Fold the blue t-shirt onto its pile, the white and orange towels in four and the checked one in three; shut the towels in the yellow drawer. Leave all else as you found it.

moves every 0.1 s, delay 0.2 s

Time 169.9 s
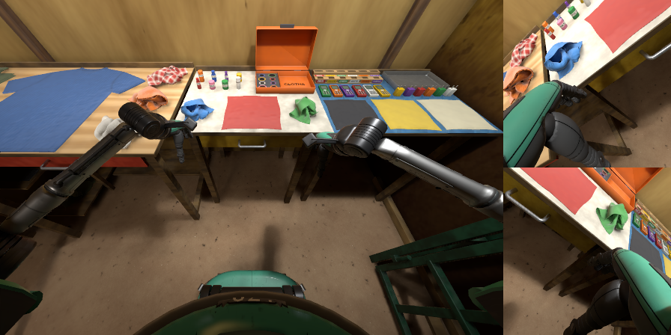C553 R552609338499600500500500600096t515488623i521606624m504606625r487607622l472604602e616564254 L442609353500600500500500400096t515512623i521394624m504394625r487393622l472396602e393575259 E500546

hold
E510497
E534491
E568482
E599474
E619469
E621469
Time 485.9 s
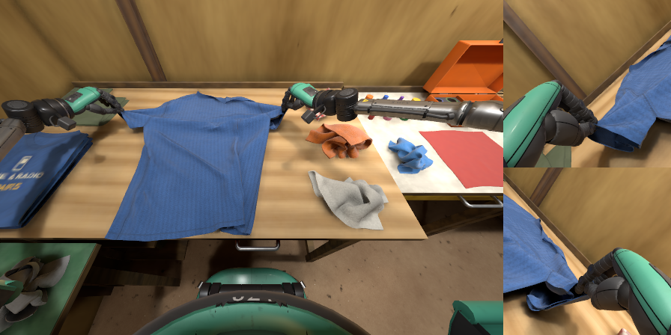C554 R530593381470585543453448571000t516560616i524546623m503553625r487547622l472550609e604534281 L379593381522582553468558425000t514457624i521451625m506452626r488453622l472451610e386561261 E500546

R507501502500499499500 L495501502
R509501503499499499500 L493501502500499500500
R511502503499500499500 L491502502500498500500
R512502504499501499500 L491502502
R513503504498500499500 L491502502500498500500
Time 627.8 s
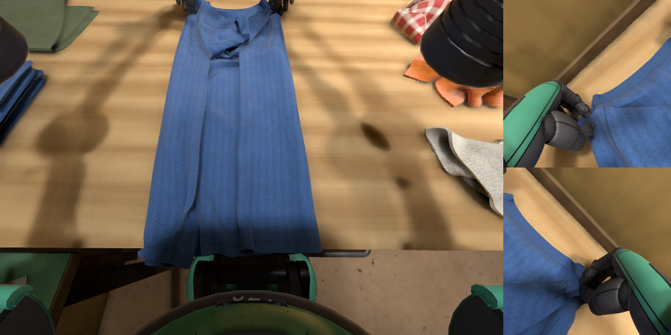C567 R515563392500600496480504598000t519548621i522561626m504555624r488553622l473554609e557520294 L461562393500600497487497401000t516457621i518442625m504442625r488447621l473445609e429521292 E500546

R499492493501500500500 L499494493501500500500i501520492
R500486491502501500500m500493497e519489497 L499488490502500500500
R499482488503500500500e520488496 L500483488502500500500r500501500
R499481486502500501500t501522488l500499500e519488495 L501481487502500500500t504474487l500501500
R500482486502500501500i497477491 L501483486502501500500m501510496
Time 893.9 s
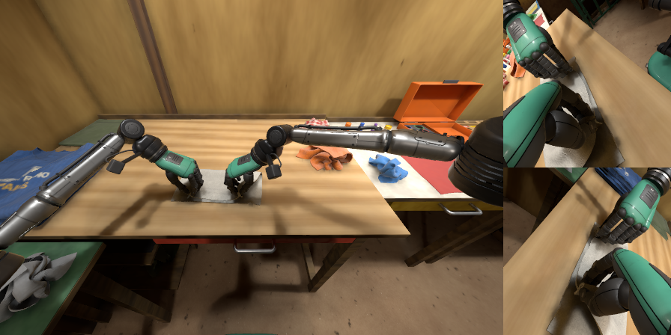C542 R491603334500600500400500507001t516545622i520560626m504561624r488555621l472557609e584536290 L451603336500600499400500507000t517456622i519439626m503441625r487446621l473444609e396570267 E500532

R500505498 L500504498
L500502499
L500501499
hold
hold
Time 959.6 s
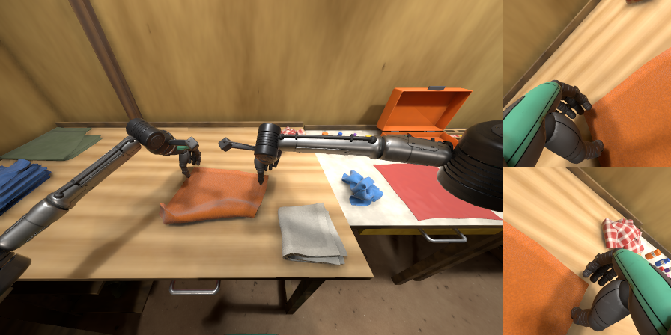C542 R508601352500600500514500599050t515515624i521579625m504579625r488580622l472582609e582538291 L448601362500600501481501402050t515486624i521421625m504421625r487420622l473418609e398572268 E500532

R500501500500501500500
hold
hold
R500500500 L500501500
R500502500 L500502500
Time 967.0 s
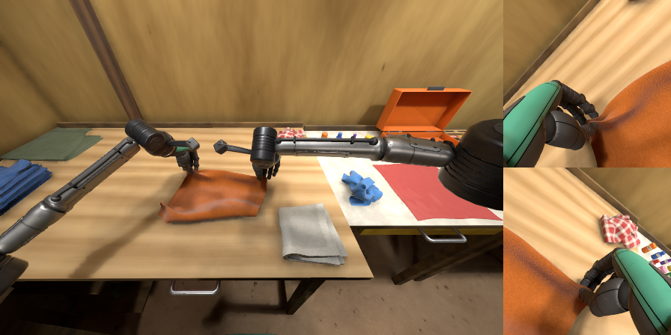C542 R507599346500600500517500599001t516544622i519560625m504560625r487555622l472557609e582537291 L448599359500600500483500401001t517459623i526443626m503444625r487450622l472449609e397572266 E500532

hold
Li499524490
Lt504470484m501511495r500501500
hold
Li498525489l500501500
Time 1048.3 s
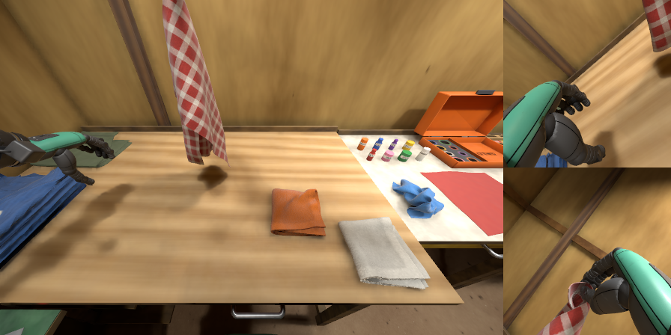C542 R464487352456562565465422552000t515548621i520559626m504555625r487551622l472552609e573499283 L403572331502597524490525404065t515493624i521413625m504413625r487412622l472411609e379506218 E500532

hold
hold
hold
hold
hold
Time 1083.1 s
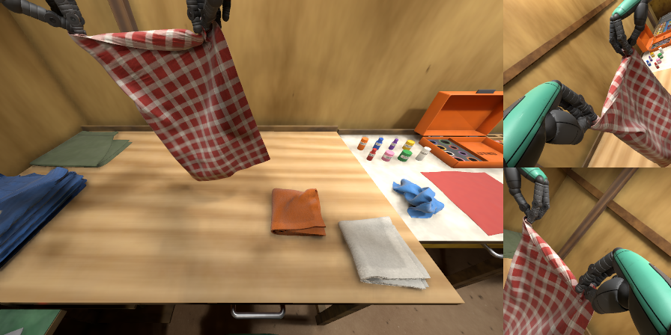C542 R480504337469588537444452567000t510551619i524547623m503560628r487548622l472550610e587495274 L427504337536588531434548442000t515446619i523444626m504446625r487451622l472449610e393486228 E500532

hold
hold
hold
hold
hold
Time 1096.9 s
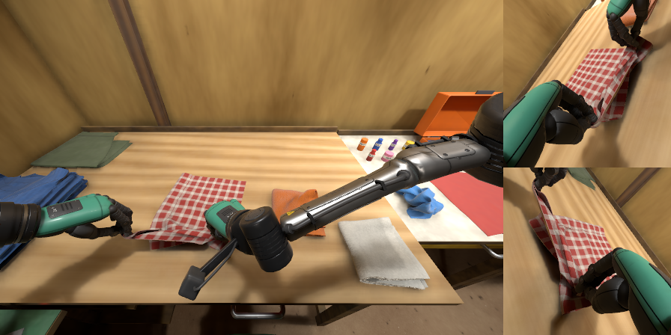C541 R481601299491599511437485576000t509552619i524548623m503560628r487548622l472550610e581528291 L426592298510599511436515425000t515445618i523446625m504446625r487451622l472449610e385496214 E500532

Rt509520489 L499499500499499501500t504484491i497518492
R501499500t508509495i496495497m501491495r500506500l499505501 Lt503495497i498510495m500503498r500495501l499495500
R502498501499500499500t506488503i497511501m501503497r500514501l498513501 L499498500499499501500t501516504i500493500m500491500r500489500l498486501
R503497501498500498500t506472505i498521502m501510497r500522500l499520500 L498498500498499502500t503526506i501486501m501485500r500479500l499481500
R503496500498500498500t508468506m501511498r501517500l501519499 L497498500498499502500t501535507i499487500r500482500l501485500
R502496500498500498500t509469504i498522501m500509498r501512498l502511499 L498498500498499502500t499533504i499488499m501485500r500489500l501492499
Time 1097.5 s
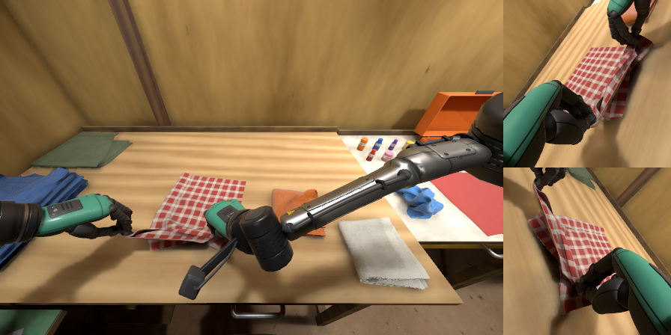C541 R481601299491599511437486576000t508552618i522550624m504562628r487553622l471555610e581527291 L426592298509599510437514424000t514445618i522444625m503445625r487446622l471444610e386494214 E500532

R502497500498500498500t502489501i499508500m500504500r500506499l501506499 L498498500498498502500t499514501i500495499m500494500r500495500l501494499
R502497500498500498500t499499500i499503500r500503500 L498498500498498502500t500503500
R502497500497500499500m500499501e499492498 L498498500498499501500t500497500l501497500
R502497501498500499500i500498500e501493499 L498498500498499501500m500501500
R502498500499500499500r500499500e500496499 L499499500498499501500
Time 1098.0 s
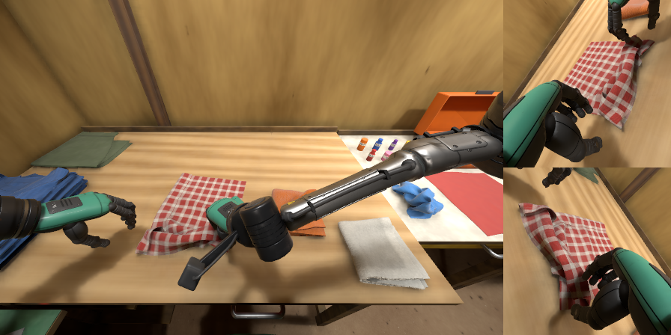C541 R483600299495600507436492577039t516519624i521573625m504573625r488573621l472574609e581525291 L424591298505600507438508422038t515481624i521428625m504427625r487428622l472427609e389490217 E500532

R501499500499500499500 L500500500
R500497501 L499498501500500501500
hold
hold
hold
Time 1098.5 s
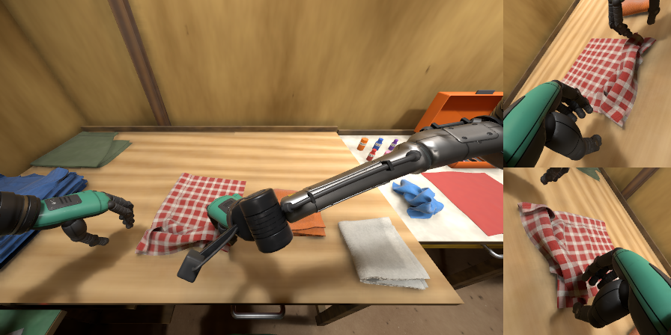C541 R483599299497600504436495577036t515521624i521572625m504572626r488572622l472575609e581522290 L423591298503600504439505421035t515478624i521428625m504428625r487428622l473425609e391487218 E500532

R501496501m500499500r500499500l500499500 L499497501500499500500r500501500l500501500
R503492503500502500500t500505499i500498499m500498499 L498494503500498499500t500495499i500502500m500501500
R505487505500504500500t500501500i500499500m500499500 L496489507501497499500t500499500i500501500
R507483508500506500500t500504500i500498500m500499500 L494486510502496499500t500496500i500502500
R508479510500507500500t500506499i500497500m500498500 L492483512502496499500t500501500i500500501
R508479512499507500500t500501500i501499500r500498500l500498500 L493483514502495499500t499500500i500501500m500502500r500502500l500502500
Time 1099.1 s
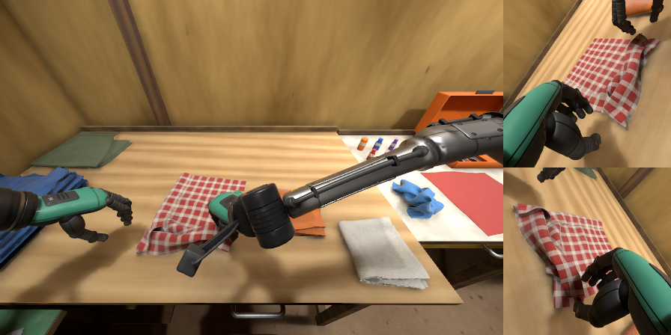C541 R485595300497600504439495579032t515524624i521570625m504571625r488571622l472574609e583521289 L423588299504600505441506419032t515476624i521429625m504429625r487429622l473426609e392487218 E500532

R507482514500508500500t500502500i500499500 L495486517503496498500t500497500i500502500m500501500
R507487516500509500500t500497501i500501500r500499500e500490496 L498490520504497498500t499500500i500501499m500501500
R506493519500510500500e499495499 L501495523504498497500
R505497521500510500500e496499501 L502499525504498497500t500502500
R504500521500510500500 L504500526505498497500
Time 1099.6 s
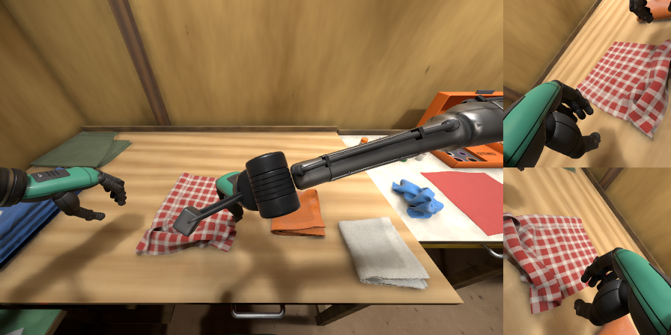C542 R489586307497600504451495587027t515526624i521569625m504569625r488570621l472572609e585515286 L420580308506599510447512416028t515474624i521431625m504430625r487430622l473428609e393486217 E500532

R504501521500511499500 L505502526506499497500
R504502521500511499500 L506502527506499497500
R504502522500510500500 L506502527505499497500
R505502522500510500500 L506502527505498497500
R505502521501510500500 L506502527506498498500
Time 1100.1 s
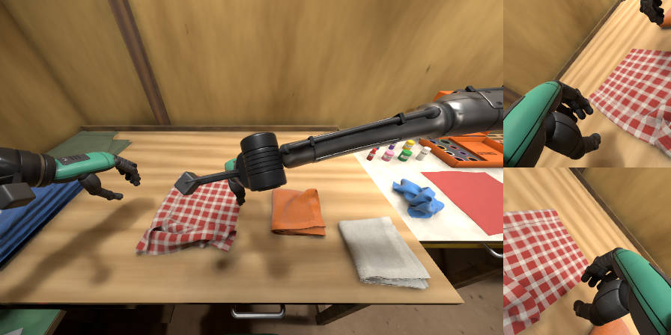C542 R491585318499600504468495595029t515525624i521569625m504569625r488570622l472572609e583516288 L422580322511598519451522416030t515476624i521431625m504430625r487431622l473428609e387493226 E500532

R503502520501510500500 L506503526506499498500
R503503520500510500500e490500503 L507504526506499497500
R502505519500509500500 L509506525505499497500
R500507517500508500500 L510508523504500497500
R499509515500507500500 L512510522504500498500
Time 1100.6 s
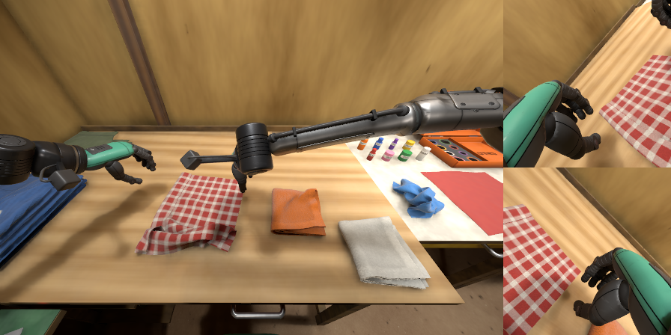C542 R493587330500600505487495599029t515525624i521569625m504569625r488570622l472572609e579517289 L426582337515595528454532417030t515476624i521431625m504430625r487431622l473428609e382502236 E500532

R499510514500506500500 L513511522505500498500
R498512513500505500500 L514512521505500498500
R498512513500505500500 L514512520504500498500
R498512513500505500500 L514512520504500498500
R498511513500505500500 L514512521504500498500
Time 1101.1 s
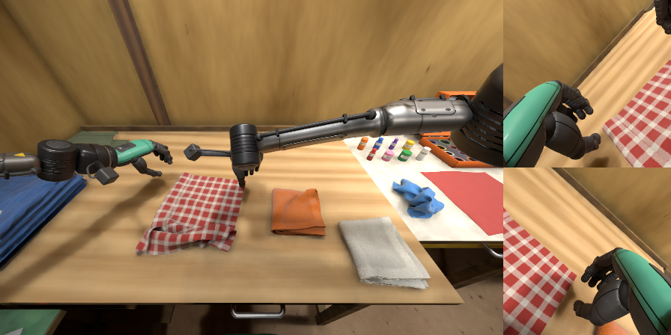C542 R493592338500600504499496600029t515525624i521569625m504569625r488570622l472572609e574521292 L432587349519592535456540420030t515476624i521431625m504430625r487431622l473428609e379514247 E500532

R498510512499505500500e489504503 L514511519504500498500
R499509510500505500500 L512510516504500498500
R499506507500503500500 L509507511
R499504504500502500500 L506504507502500499500
R499501502 L504501503
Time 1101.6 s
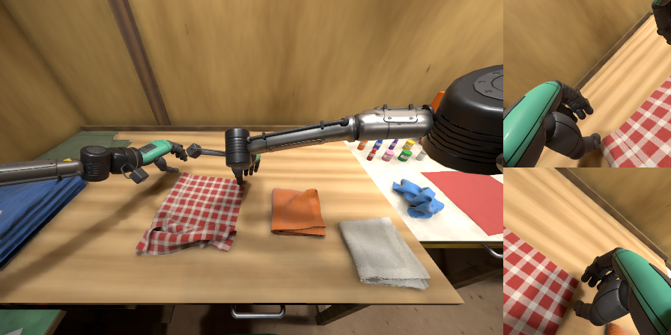C542 R491598345501600503509497600029t515525624i521569625m504569625r488570622l472572609e568524294 L439594360522589540457546422030t515476624i521431625m504430625r487431622l473428609e380527256 E500532

hold
R500500500
hold
hold
R500501500
R499502501500501500500
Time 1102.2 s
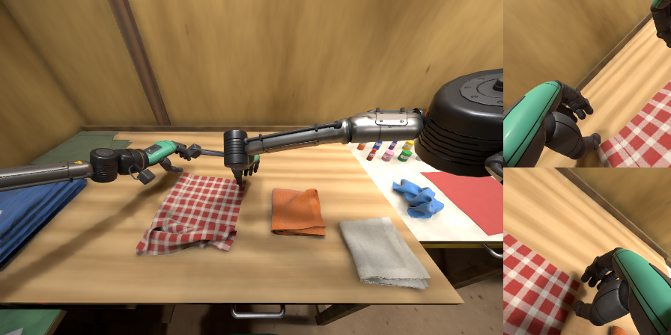C542 R491599346501600503510497599029t515525624i521569625m504569625r488570622l472572609e567525294 L441595362523588542458548423030t515476624i521431625m504430625r487431622l473428609e380530258 E500532

R498505502
R498507503500501500500
R498509504500502500500
R497511504500502500500
R497511503500502500500
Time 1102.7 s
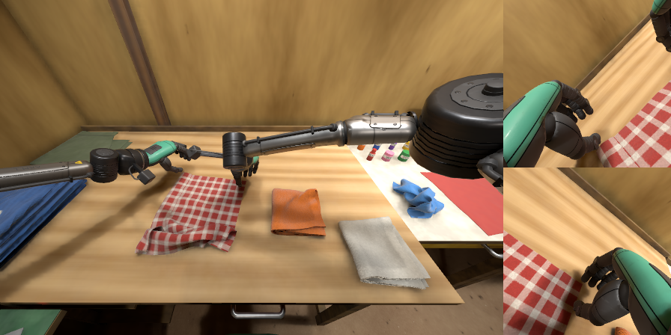C542 R490602347501600503512497599029t515525624i521569625m504569625r488570622l472572609e565527295 L441595362523588542458548423030t515476624i521431625m504430625r487431622l473428609e380530258 E500532

R497511503500502500500
R498510502
R499509501
R500506501
R499504501
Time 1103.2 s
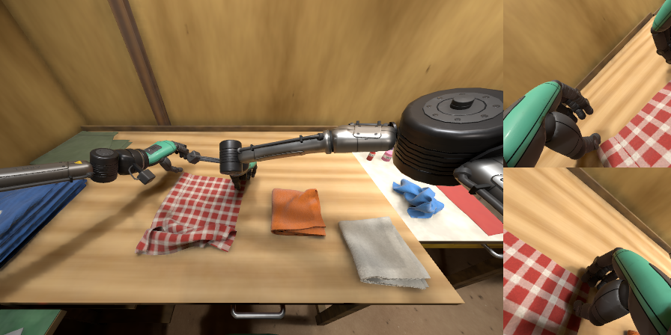C542 R489608349501600502515497599029t515525624i521569625m504569625r488570622l472572609e562531296 L441595362523588542458548423030t515476624i521431625m504430625r487431622l473428609e380530257 E500532

hold
R500503500 L500500501
hold
hold
R500504499t501502500i500498500m500498500r500498500l500498500
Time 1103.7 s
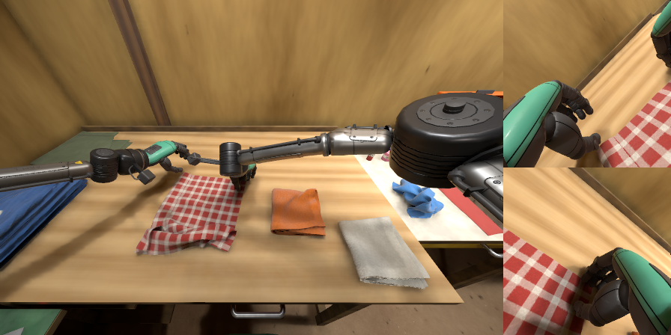C542 R489609349501600503515497599030t514524624i521569625m504569625r488570622l472572609e561532296 L441595362523588542458548423030t515476624i521431625m504430625r487431622l473428609e380530258 E500532

R500504498t501505499i500499500m500499500r500495500l500495500
R500504497t502515497i500494499m500497499r500495500
Rt501504500i500497500m500496500l500496500e499498500
R500503498i500497501r500498500
R500502497t501500500i500499500m499500500r500497500l500497500
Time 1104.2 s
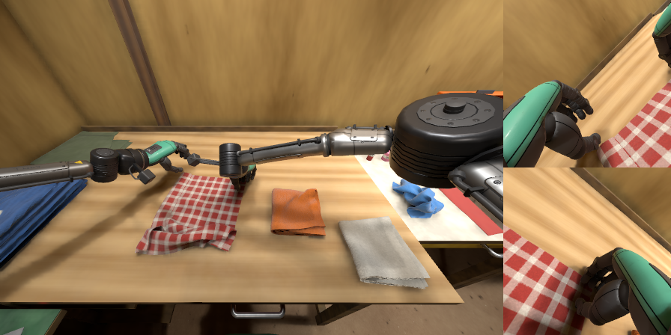C542 R488609349501600502515497599020t515532623i521566625m504567625r488565622l472568609e561532296 L441595362523588542458548423030t515476624i521431625m504430625r487431622l473428609e380530258 E500532

Rt502514496i500491498m500496499r500496500l501497500
R500503497t503526489i500484494m500493497l501497500
R500502497t503527488i500484494m501492497
R500501497i499488496m500493498r500498500l500497500
R500501497i499488496r500498500
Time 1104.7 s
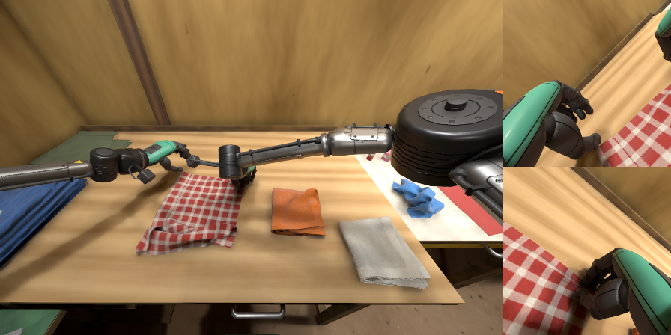C542 R488609347501600503515497599000t516545619i521558623m504560623r488561621l473563609e561531296 L441595362523588542458548423030t515476624i521431625m504430625r487431622l473428609e380530258 E500532

R500501497t503517492i499487496m500495499r500497500l500497500
R500501497t503518491i500486495m500495499r500497500l500497500
R500501497i499485495r500497500
Rt503519490i499484494m500494498r500497500l500497500
Rt503518491
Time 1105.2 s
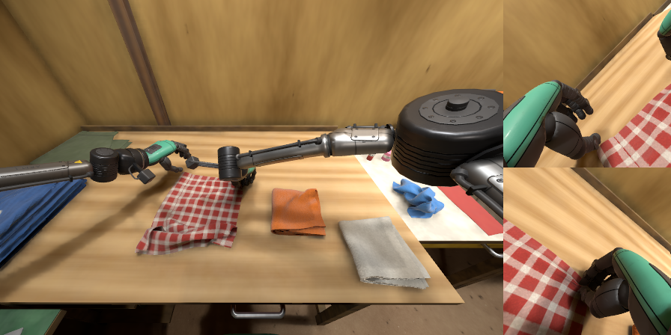C542 R488609346501600503515497599000t516548619i522559624m504557623r488558622l473559609e561531296 L441595362523588542458548423030t515476624i521431625m504430625r487431622l473428609e380530258 E500532

Rm501494498
Rt503519490i499483494r500499500l500499500
Rt503520490m501493498r500499500l500499500
R500502499t503520489
Rt503521489i498482493r500498500l500498500
Rt503522488m500492496
hold
Ri498481492
Rr500499500
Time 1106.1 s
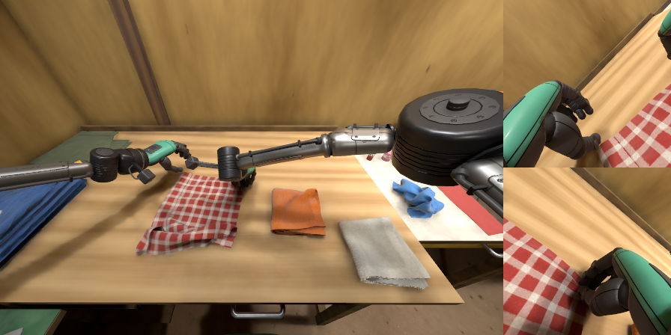C542 R488609346501600503515497599000t516548620i521558625m504556624r488553622l473555609e561531296 L441595362523588542458548423030t515476624i521431625m504430625r487431622l473428609e380530258 E500532

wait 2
L501501501499500500500t500501500i500499500m500499500r500499500l500499500
L502502502497499501500
L503504503494497502500
L503505504492495504500
L503506504491494505500
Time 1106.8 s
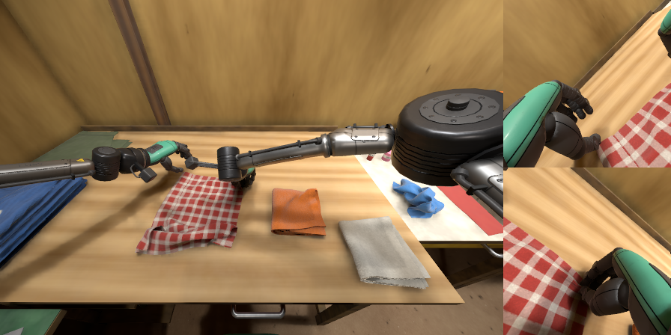C542 R488609346501600503515497599000t515548620i519558625m503555624r488552622l473555609e561531296 L441595363522589540458545421032t515477624i521430625m504429625r487430622l473427609e381528259 E500532

L503507505490493505500
L503507505489493505500
L503507505490494505500
L503506504492495504500
L502505503494496503500
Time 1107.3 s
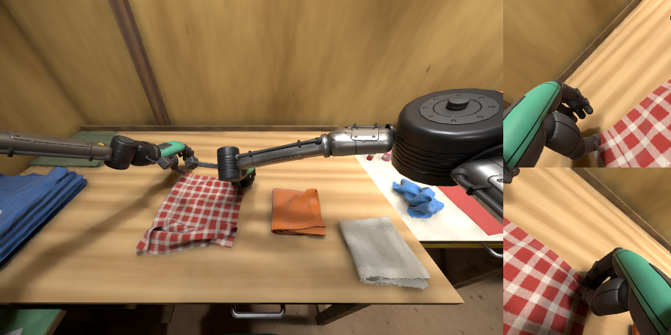C542 R488609346501600503515497599000t515548620i519558625m503555624r488552622l473555609e561531296 L443600365511596525465527410032t515477624i521430625m504429625r487430622l473427609e394512270 E500532

L501503503495496502500e519490509
L501503503495497502500e511496506
L501505504496497502500e504505506
L502508504495496502500e498511505
L502511501495498502500e494515504
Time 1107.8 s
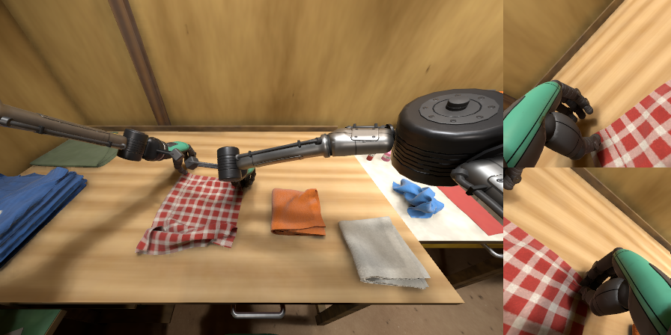C542 R488609346501600503515497599000t515548620i519558625m503555624r488552622l473555609e561531296 L443602366505599515470516406032t515477624i521430625m504429625r487430622l473427609e406505277 E500532

L502510500e491516502
L501509500499500500500e493514502
L500505501e495508500
L500503500e495506499
Le498505501
